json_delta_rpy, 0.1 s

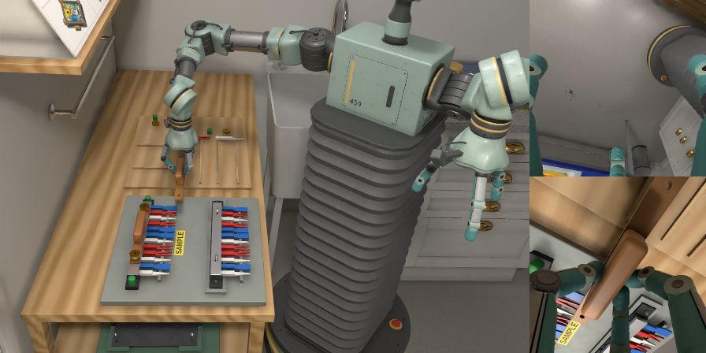R 378 -439 899, -1 0 -100, -64 76 0, 17, tips 0 -23 146, 9 10 143, -9 10 143. L 511 366 1260, 0 0 -100, 0 -100 0, 142, tips 0 82 147, 71 -41 147, -71 -41 147. Base. Camera 1352 494 1818, -69 -45 -57, -59 81 7

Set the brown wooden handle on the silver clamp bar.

{"right": {"position": {"x": 6.7, "y": 22.6, "z": 1.2}, "grip": 0.02, "index": {"index_x": -2.8, "index_y": 2.7, "index_z": -1.0}, "middle": {"middle_x": 1.1, "middle_y": 2.8, "middle_z": -0.1}}}
